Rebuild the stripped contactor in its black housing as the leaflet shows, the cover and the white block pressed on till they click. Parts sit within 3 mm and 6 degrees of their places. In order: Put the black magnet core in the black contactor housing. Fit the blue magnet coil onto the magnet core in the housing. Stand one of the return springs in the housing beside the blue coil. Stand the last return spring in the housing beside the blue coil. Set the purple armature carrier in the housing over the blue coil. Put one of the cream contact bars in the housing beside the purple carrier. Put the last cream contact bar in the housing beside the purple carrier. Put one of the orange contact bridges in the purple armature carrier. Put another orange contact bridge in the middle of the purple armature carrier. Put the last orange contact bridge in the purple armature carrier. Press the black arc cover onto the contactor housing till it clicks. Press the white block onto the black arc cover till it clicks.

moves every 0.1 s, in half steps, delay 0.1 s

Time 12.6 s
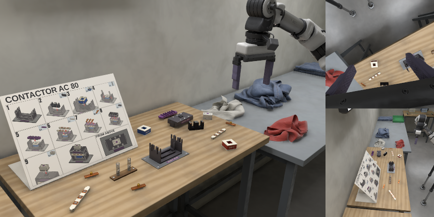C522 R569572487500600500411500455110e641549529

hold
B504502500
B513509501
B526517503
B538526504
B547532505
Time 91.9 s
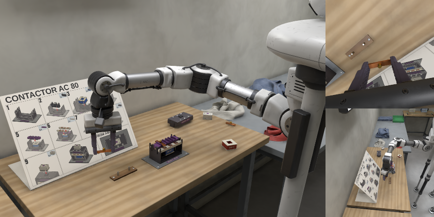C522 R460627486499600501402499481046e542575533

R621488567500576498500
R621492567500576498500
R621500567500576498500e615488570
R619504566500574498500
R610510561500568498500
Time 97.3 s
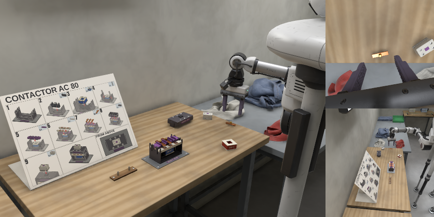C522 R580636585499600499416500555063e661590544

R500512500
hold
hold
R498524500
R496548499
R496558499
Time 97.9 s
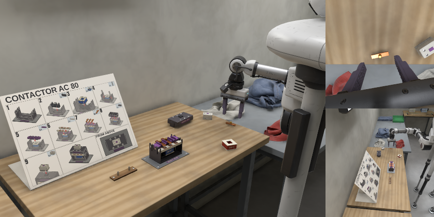C522 R580641585500600500416500555063e661592544

R498548498
R500528498
hold
hold
R500500500500500500477
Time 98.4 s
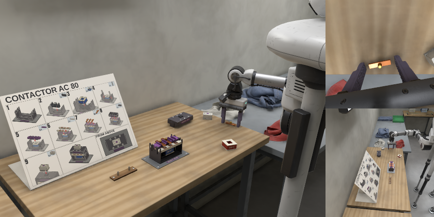C522 R580649585500600500416500555063e661595544

hold
hold
hold
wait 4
R500478500
R497452496
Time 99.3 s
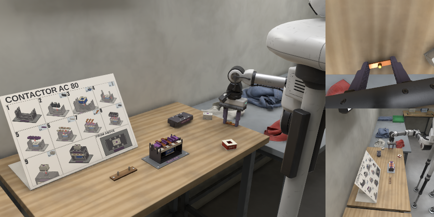C522 R580649585500600500416500555046e661595544

R483422482500502500500
R465410465500504500500
R439420440500506498500e463462524
R420440421500508498500e454468529
R408462408500508500500
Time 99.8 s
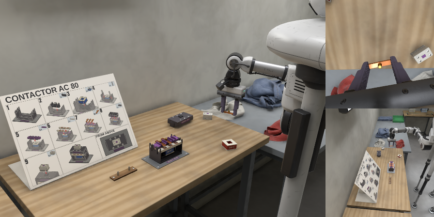C522 R571630576500600500418500558046e655585548

R406474407500508500500
R403486405498508500500
R403490405498510500500
R403494405500510502500
R403496405500508502500
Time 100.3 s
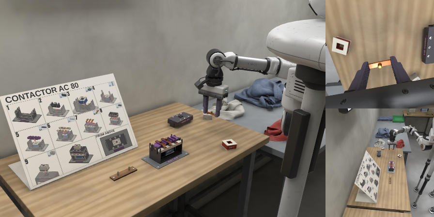C522 R547625553501600500423501564046e635578556

R403498403500508500500
R403500403498508500500
R403502405498510500500
R406504407498510502500
R415508415500508500500
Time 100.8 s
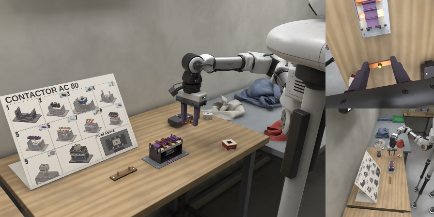C522 R523625529501600500428501570046e605572560

R429514427500506500500
R453524456
R479530479500502502500
R495522495
R500508500
